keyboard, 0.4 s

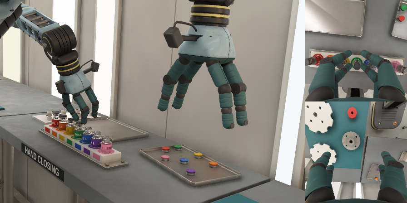R 85 119 597, 0 100 0, -70 0 71, 112, tips 19 -66 131, 19 66 131, -19 66 131, -19 -66 131. L -173 242 1034, 28 92 28, 71 0 -71, 19, tips 19 18 131, 19 -18 131, -19 -18 131, -19 18 131. Base. Camera 332, 1 18 98, 100 -7 0

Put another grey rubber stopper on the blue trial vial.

L> a44 r11 w75 i1 q8 l1 z8 thumb 0 2 0 index 0 -2 0 middle 0 -2 0 ring 0 1 0
